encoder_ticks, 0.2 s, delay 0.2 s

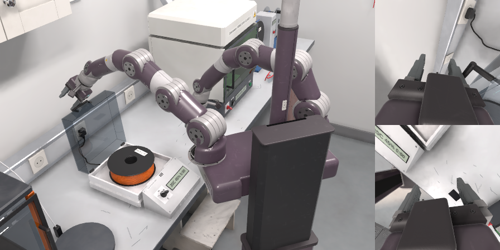R joints -41 28 45 65 15 34 -72, 401 150 170, 2 21 -98, 98 18 5, 94. L joints 37 59 -9 66 -35 26 -52, 573 649 321, 36 59 -72, -52 -51 -68, 60. Torso joints 843. Camera -905 480 1112, 81 -19 -56, -26 -97 -4
1582,2367,2564,2786,2222,2434,1230,94,2471,2722,1943,2802,1645,2341,1460,60,843

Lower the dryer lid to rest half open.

1582,2368,2564,2785,2222,2434,1230,94,2471,2543,1976,3025,1729,2323,1391,60,843
